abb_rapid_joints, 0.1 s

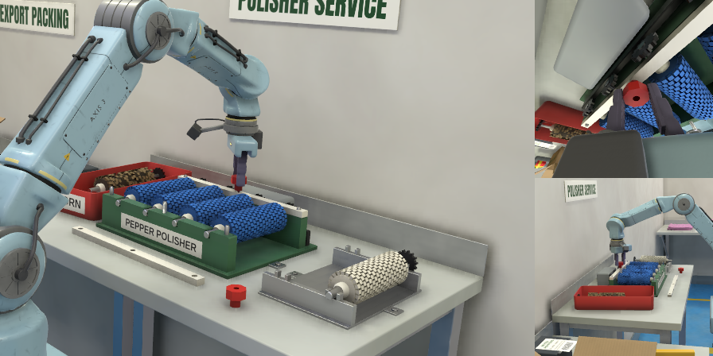R joints -8 35 0 78 -23 79 24, 632 84 102, 1 0 -100, -61 -79 0, 30. Torso joints 428. Camera -361 -811 404, 75 62 -22, 65 -76 7
MoveAbsJ [-8.1,34.8,0.5,77.7,-23.0,79.4,23.5], vmax, fine, tool0;
g_MoveTo 30.1;
Set_torso [427.9];

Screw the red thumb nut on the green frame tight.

MoveAbsJ [-11.3,35.3,-6.2,77.0,-18.6,79.9,46.4], vmax, fine, tool0;
g_MoveTo 0.5;
